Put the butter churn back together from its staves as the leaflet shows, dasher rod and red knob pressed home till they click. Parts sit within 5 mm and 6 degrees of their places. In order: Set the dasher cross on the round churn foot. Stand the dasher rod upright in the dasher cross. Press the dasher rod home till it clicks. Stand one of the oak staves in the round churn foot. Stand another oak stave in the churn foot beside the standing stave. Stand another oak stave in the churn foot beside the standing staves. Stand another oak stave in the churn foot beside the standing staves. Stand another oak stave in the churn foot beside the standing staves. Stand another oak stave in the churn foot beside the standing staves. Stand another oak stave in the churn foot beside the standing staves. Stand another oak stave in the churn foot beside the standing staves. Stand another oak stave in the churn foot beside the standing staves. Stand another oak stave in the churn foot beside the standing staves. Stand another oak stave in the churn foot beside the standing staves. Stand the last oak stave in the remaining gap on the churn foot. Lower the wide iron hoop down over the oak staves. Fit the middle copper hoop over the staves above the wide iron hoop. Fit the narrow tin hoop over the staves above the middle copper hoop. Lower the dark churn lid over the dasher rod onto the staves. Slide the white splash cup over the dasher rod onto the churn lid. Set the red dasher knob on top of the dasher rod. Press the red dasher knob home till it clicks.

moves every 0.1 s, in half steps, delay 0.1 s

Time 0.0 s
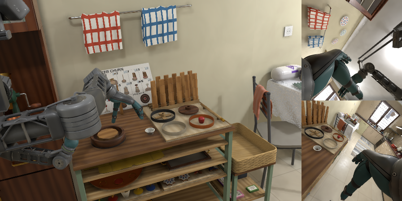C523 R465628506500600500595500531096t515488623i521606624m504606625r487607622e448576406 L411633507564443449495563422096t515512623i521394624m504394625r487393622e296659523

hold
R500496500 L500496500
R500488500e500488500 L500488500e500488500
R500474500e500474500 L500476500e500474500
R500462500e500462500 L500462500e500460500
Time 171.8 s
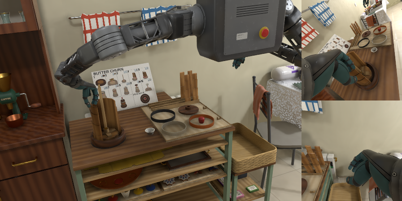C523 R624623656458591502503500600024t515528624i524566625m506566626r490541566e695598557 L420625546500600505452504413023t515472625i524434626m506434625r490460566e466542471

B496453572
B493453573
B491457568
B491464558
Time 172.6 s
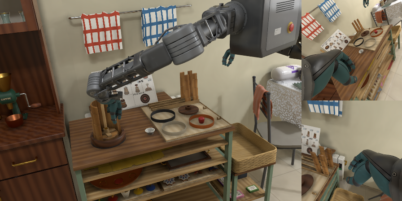C523 R614623671460591488471500596024t515528624i524566625m506566626r490541566e712598600 L456626501499600505482505402023t515472625i524434626m506434625r490460566e522542444

hold
hold
hold
hold
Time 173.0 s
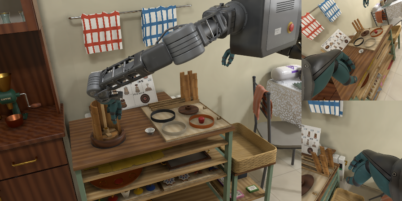C523 R613623671460591488471500596024t515528624i524566625m506566626r490541566e712598600 L455625501499600505482504402023t515472625i524434626m506434625r490460566e522542444

hold
L511500521500498500500
L525500548500496500500
L541500578500494500500
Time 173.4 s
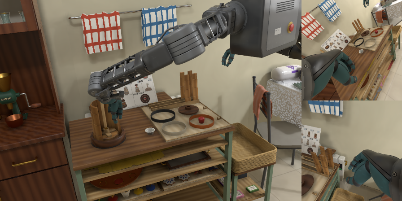C523 R613623671460591488471500596024t515528624i524566625m506566626r490541566e712598600 L457625503499600505483504402023t515472625i524434626m506434625r490460566e522542444

L551500598502492499500
L557500610502490499500
L559500616502490499500
L561500620502492499500
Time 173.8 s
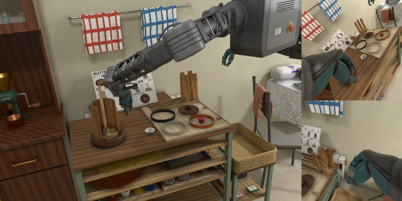C523 R613623671460591488471500596024t515528624i524566625m506566626r490541566e712598600 L467625523499600505489504401023t515472625i524434626m506434625r490460566e522539444

L563500619502492499500
L563500619502490499500e457496532
L562500617503490501500
L561498613503490501500
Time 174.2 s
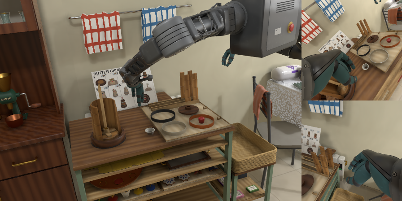C523 R613623671460591488471500596024t515528624i524566625m506566626r490541566e712598600 L480626547499600505496505400023t515472625i524434626m506434625r490460566e515537449

L558500608502492499500
L554500603501492497500
L553500601502492499500
L556500602502492499500
